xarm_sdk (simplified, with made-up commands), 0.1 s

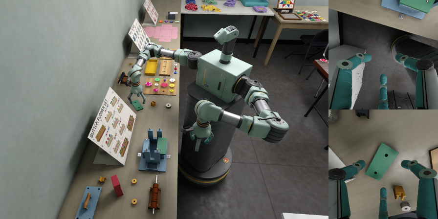R 401 -438 59, 0 0 -100, -98 19 0, 92, tips 0 -54 147, 47 27 147, -46 27 147. L 457 212 236, 0 0 -100, 0 -100 0, 63, tips 0 40 146, 34 -20 147, -34 -20 147. Base. Camera 981 541 1056, -47 -54 -70, -76 66 0
right.set_servo_cartesian([401.0, -438.1, 58.8, -180.0, -0.1, -101.2])
right.set_gripper_position(550)
right.move_thumb(0.0, -54.0, 146.8)
right.move_index(46.7, 27.2, 146.8)
right.move_middle(-46.5, 27.2, 146.7)
left.set_servo_cartesian([457.4, 211.7, 235.5, -179.9, 0.1, 0.0])
left.set_gripper_position(378)
left.move_thumb(0.0, 40.1, 146.3)
left.move_index(34.1, -19.7, 146.5)
left.move_middle(-34.1, -19.7, 146.5)
base.move(0.0, 0.0, 0.0)

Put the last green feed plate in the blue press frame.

right.set_servo_cartesian([400.5, -438.4, 54.1, -180.0, -0.1, -101.2])
right.move_thumb(0.0, -54.8, 146.8)
right.move_index(46.5, 27.6, 146.8)
right.move_middle(-46.8, 27.2, 146.7)
left.set_servo_cartesian([457.6, 211.7, 235.5, -179.9, 0.1, 0.0])
left.set_gripper_position(381)
left.move_thumb(0.0, 40.3, 146.3)
left.move_index(34.9, -20.3, 146.1)
left.move_middle(-34.9, -20.3, 146.1)
base.move(0.1, -0.2, 0.0)
